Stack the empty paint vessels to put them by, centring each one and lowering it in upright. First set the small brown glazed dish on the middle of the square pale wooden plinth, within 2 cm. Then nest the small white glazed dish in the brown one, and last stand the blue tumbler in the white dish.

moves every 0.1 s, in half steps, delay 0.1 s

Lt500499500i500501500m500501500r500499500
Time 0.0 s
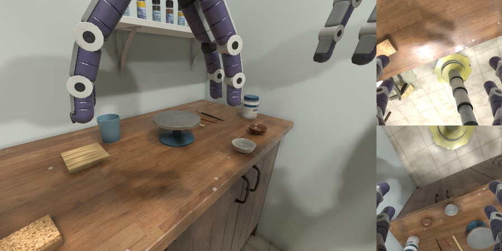C523 R589495337500600500408500461202t529383735i529616735m471616735r471384735e701440362 L490515319500600500592500540202t529617735i529383735m471383735r471617735e400450245

R499494490 L511504511502500500500t500488500i500512500m500512500r500488500
R495488473 L526510531504500502500
R492478451 L546518554506500503500t500489500i500511500m500511500r500489500
R490470432 L564524572508500503500t500494500i500511500m500511500r500489500e548482572
R488464418 L573528581512500503500t500495500i500511500m500511500r500489500e559480580
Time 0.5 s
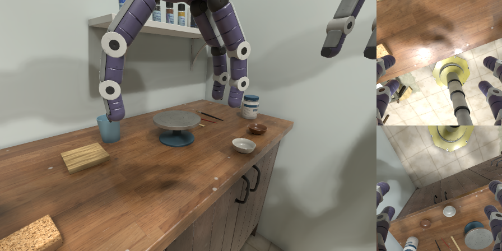C523 R588492330500600500408500461202t529383735i529616735m471616735r471384735e699438361 L496517327499600502592500540182t529604735i529396735m471396735r471604735e403449252

R487460412 L576528586513500506500t500495500i500511500m500511500r500489500e561482578
R488462414 L574528586516500504500t500493500i500511500m500511500r500489500e561488574
R486462420 L576530590516502502500t500492500i500511500m500511500r500489500e562492572
R488470434 L574528590516502502500t500492500i500511500m500511500r500489500
R492480453 L574528588516502502500t500492500i500511500m500511500r500489500
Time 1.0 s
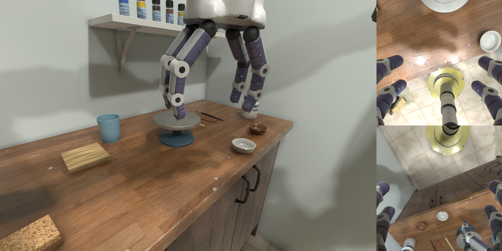C523 R585482309500600502408501461202t529383735i529616735m471616735r471384735e691426354 L515524350494599510592502540153t529593735i529414735m471414735r471586735e421445273

R497488473 L572528587518500502500t500492500i500511500m500511500r500489500
R499494490 L572528589518500502500t500491500i500511500m500511500r500489500
L572528589516502504500t500491500i500512500m500512500r500488500e574500557
L571528591516502504500t500490500i500512500m500512500r500488500e576502554
Re506500499 L571528591518500502500t500490500i500512500m500512500r500488500e574506551
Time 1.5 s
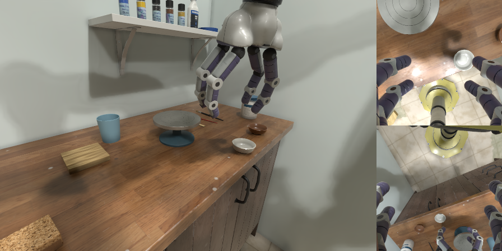C523 R584480304500600500408500461202t529383735i529616735m471616735r471384735e688423352 L535532375489597520592502540120t529578735i529433735m471433735r471567735e445445295

L570530587518500502500t500490500i500505500m500505500r500495500e573512549
L570528587518502502500t500491500i500505500m500505500r500495500e575512545
L574530590518502502500t500489500
L572530589518502502500t500500499
L570532587518502504500t500494499i500512498m500512498r500488498
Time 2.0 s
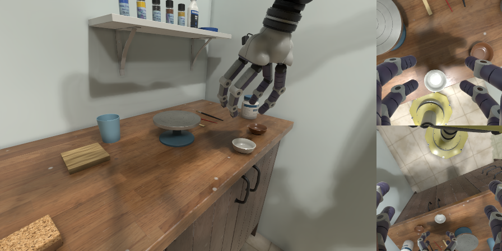C523 R584480304500600500408500461202t529383735i529616735m471616735r471384735e688422352 L551539396486595528592502540098t529564735i529440735m471440735r471560735e463448306

L572532587518502504500t500495500i500501500m500501500r500499500
L574532588518502502500t500489500i500511499m500511499r500489499
L574536586518502502500t500497500i500494501m500494501r500506501
L569542581518502504500
L553546561516502504500
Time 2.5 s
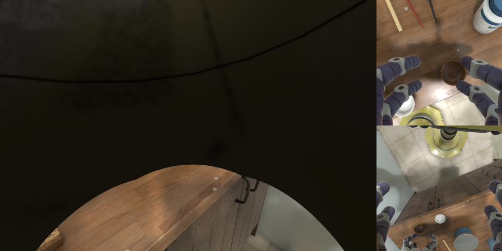C523 R584480304500600500408500461202t529383735i529616735m471616735r471384735e689422352 L569548418482592536592502540085t529557734i529446734m471446734r471554734e488457316

L534548538514502502500i500497500m500497500r500503500
L512536518512502499500
L503518506
hold
hold
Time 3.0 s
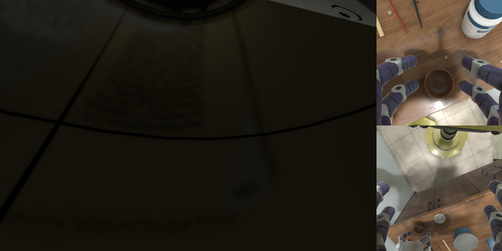C523 R584480304500600500408500461202t529383735i529616735m471616735r471384735e689423352 L576556426481589542592501540091t529558734i529441735m471441735r471559735e499464320

L498502500
L498516502
L498530502502500498500e498504502
L500540502e500510504
L500538500t500494500i500506500m500506500r500494500
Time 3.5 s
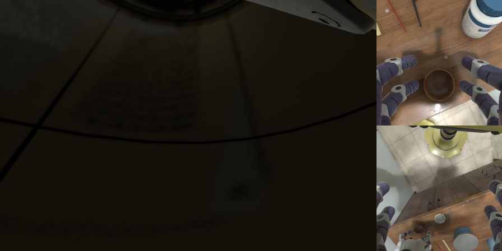C523 R584480304500600500408500461202t529383735i529616735m471616735r471384735e689423352 L575560426482588544592500539091t529558734i529441735m471441735r471559735e498464320

L500532500500500500500t500488500i500512500m500512500r500488500
L500524500t500488500i500512500m500512500r500488500
L500514500t500499500i500503500m500503500r500497500
Lt500498500i500505499m500505499r500495499
Lt500498499i500505498m500507498r500493498
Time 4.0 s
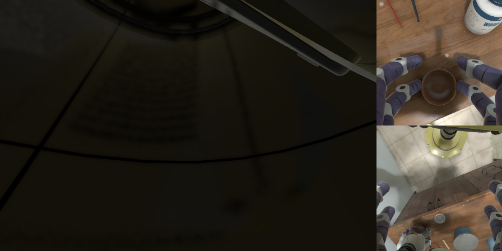C523 R584480304500600500408500461202t529383735i529616735m471616735r471384735e689422352 L575566426482588544592499540072t529549734i529451735m471450735r471550735e498467321

Lt500494499i500508498m500509498r500491498
Lt500495499i500507499m500509499r500491499
Li500504500
L500496500
L500478500
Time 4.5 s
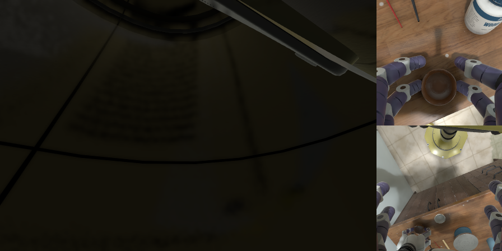C523 R584480304500600500408500461202t529383735i529616735m471616735r471384735e689422352 L575566426482588544592499539057t529543733i529460733m471452734r471548735e498467321

L498456498t500503501i500495501m500503500r500497500
L481434492498496502500m500504500r500496500
L458430483498494502500i500495501r500495500
L430440475498492500500m500506500
L407456468498492500500m500506499r500494499
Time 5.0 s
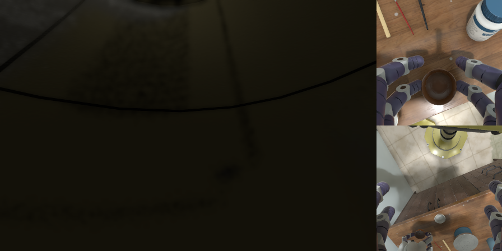C523 R584480304500600500408500461202t529383735i529616735m471616735r471384735e689422352 L570553424480588544591500542064t529545734i529455734m471451735r471549735e495461318

L394470463498492500500m500507499r500493499
L392478461498492500500r500492499
L394480461496490500500m500508498
R500500500 L392480461496490501500r500491498e418474462
L394482461496490501500m500509498e424476461
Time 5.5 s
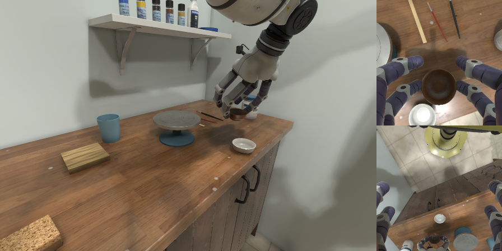C523 R584480304500600500408500461202t529383735i529616735m471616735r471384735e689423352 L544545414478588543588498547065t529545734i529455734m471452735r471548735e470452310

L394482461496490501500r500490497e423480456
L394480461496490501500m500510498e423484454
L392482459496490501500r500490498e425486453
L392482459496490501500m500511498r500489498e426486449
L392484459496490501500e428490447
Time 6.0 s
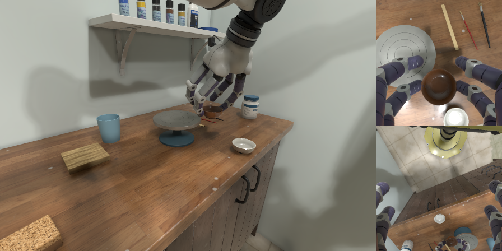C523 R584480304500600500408500461202t529383735i529616735m471616735r471384735e689423352 L517540404475587542585498553065t529545734i529455734m471452735r471548735e449447298

L392486459496490501500m500512498r500488498e430492445
L392486457496490501500e430494443
L392486457496490501500r500487498e433498441
L394490459496490501500m500513497e437502442
L394498461496490501500m500514497e439506440
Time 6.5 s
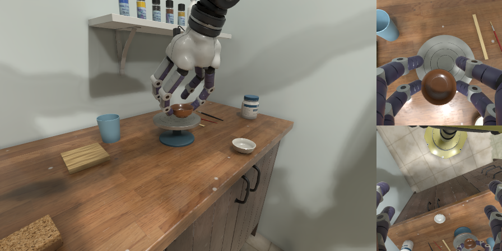C523 R584480304500600500408500461202t529383735i529616735m471616735r471384735e689423352 L490536393473588539581498559065t529545734i529455734m471452735r471547735e429445282

L390500460498490502500r500486497e437508436
L390506458498490502500m500514497e439512436
L390508462498490502500m500515497e441514436
L392514463498490502500r500485497e447518439
L393516467498492502500m500516497r500484497e451520440
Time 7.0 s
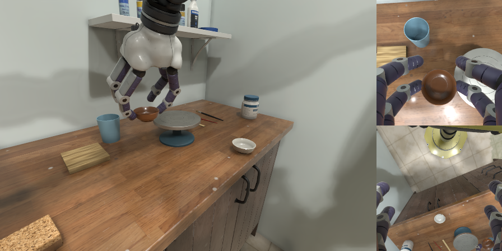C523 R584480304500600500408500461202t529383735i529616735m471616735r471384735e689423352 L462537382470588537576499565065t529545734i529455734m471452735r471548735e412448265

L392520465498492502500e451526440
L395524467498490500500e455528442
L397530467498490502500m500517497r500483497e458530445
L395532469500490502500e462530445
L401536472500492502500r500482497e466530447
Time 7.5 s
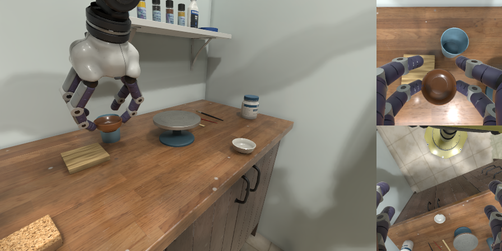C523 R584480304500600500408500461202t529383735i529616735m471616735r471384735e689423352 L435544374468588534572499570065t529545734i529455734m471453735r471547735e399456248

L410540475500492502500m500518496e471530456
L436544482500494502500
L463540489500494502500m500519496r500481496
L487524494
Lm500520496
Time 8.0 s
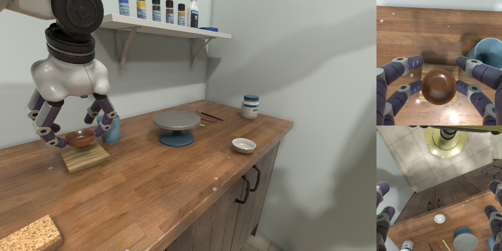C523 R584480304500600500408500461202t529383735i529616735m471616735r471384735e689423352 L417554369466588532568499574065t529545734i529455734m471453735r471547735e392464238

Lr500480496
L500500500
Lm500521495r500479495
L500502502
L502514502
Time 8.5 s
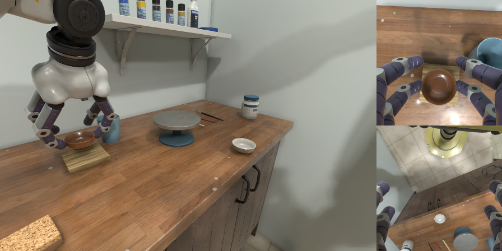C523 R584480304500600500408500461202t529383735i529616735m471616735r471384735e689422352 L417554369465588532568500574065t529545734i529455734m471453735r471547735e392464238

L502528502r500478495
L502532502m500522495
L500526502r500478494
L502520500r500477494
L500514500t500507500i500493500m500516495r500484495
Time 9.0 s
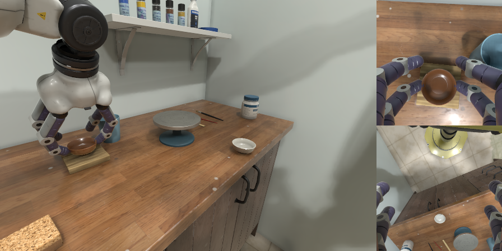C523 R584480304500600500408500461202t529383735i529616735m471616735r471384735e689422352 L418561369465588532567500574065t529545734i529455734m471453735r471547735e391466240

L500508500t500510500i500489500m500511496r500490496
Lm500509496r500491496
Lm500508497r500493497
Lm500506498r500494498
Lm500505499r500495499
Lm500503499r500496499
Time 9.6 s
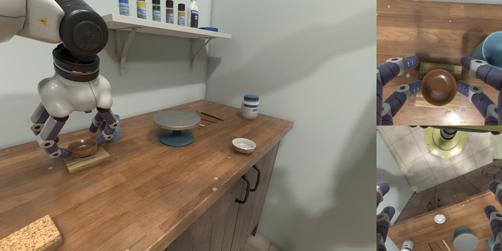C523 R584480304500600500408500461202t529383735i529616735m471616735r471384735e689423352 L418562369465588532568500574085t529555734i529444734m471452733r471548733e391467240

Lm500501500r500498500
Lm500500501r500499500
Lm500499501r500501501
Lm500498501r500502501
Lm500498500r500503500
Lm500496500r500504500
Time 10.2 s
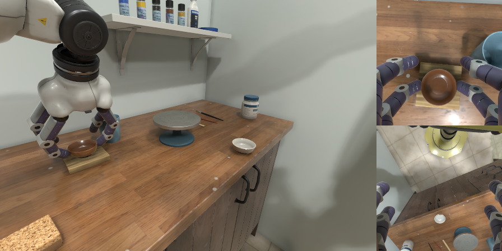C523 R584480304500600500408500461202t529383735i529616735m471616735r471384735e689423352 L418562369465588532568500574085t529555734i529444734m471450734r471550734e391467240

L500496500t500504501i500497501m500492501r500508501
L500476500t500504500r500507501e504484497
L504452500t500503500
L520428502498500500500i500499500m500498500
L542422505496498500500
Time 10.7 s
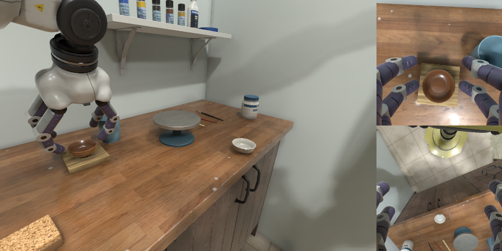C523 R584480304500600500408500461202t529383735i529616735m471616735r471384735e689423352 L418555369465588532568500574091t529559734i529442735m471442735r471558735e392464239

L571442513494498499500r500501500e533456544
L597470516494498497500e543458564
L611490518494498499500e547464574
L611494518494498499500e551470577
L611494516494500497500e552474573
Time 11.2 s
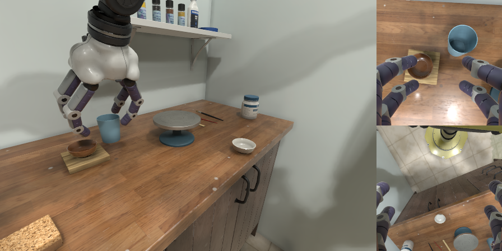C523 R584480304500600500408500461202t529383735i529616735m471616735r471384735e689422352 L439545372466590529567501575092t529559734i529441735m471441735r471558734e400455250

L613492516495500495500e554476569
L609492515e554478565
L611492518495500495500e558480566
R500500500 L611492518e559482564
L611492516497500496500e561484562
